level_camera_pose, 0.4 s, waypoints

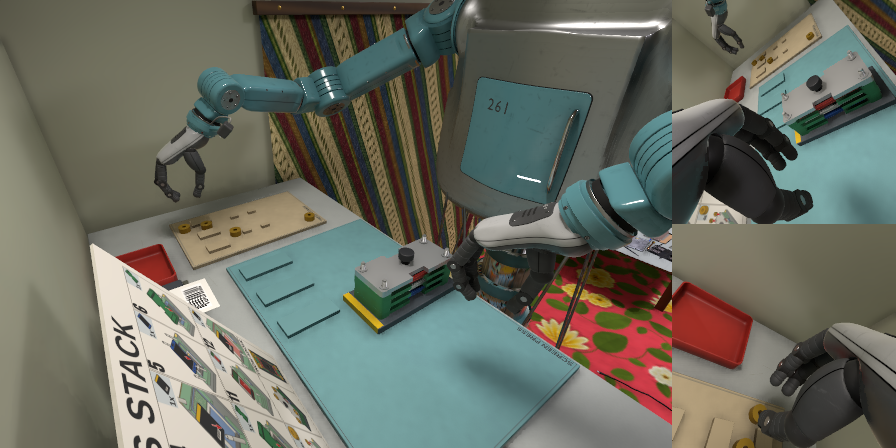R -314 327 665, 1 100 0, -97 1 -24, 26, tips 15 27 124, 24 68 125, 6 69 125. L 190 292 318, 0 100 0, 82 0 -58, 33, tips 15 -23 125, 24 -71 126, 7 -71 125. Base. Camera 443, 0 52 86, 100 0 0
R421582416501600500403501476026t500500500i500500500m500500500 L547573329500600500582500442033t500500500i500500500m500500500 B500500500

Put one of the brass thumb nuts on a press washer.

R413597421500600500400500491030t500497501m500501500 Li500499500
